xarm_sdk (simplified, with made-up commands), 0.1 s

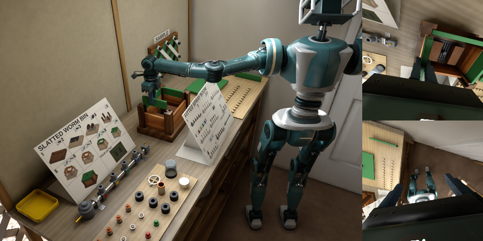R 404 -103 1332, 0 0 -100, 0 -100 0, 110. L -34 793 1072, -1 0 -100, 90 -43 -1, 11. Base. Camera -1241 632 1835, 80 1 -59, 1 -100 -1
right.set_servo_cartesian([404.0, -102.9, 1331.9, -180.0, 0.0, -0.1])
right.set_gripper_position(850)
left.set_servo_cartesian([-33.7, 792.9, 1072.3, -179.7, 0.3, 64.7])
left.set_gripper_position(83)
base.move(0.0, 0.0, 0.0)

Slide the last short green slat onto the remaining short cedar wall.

right.set_servo_cartesian([404.1, -103.0, 1331.9, -180.0, 0.0, -0.1])
left.set_servo_cartesian([-33.7, 792.9, 1064.3, -179.7, 0.4, 64.7])
left.set_gripper_position(0)
